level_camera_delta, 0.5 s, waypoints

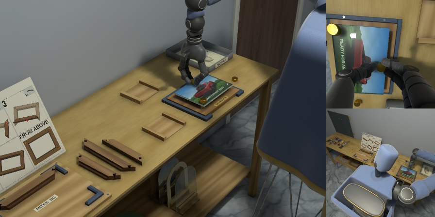R 128 1185 1965, -1 100 0, -78 0 63, 13, tips 0 -21 176, 15 10 177, -15 19 179. Base. Camera 1253, 0 56 83, 100 0 0

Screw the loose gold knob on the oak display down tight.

R508469506505473502532t500486500i500524500m500513499 B500500499
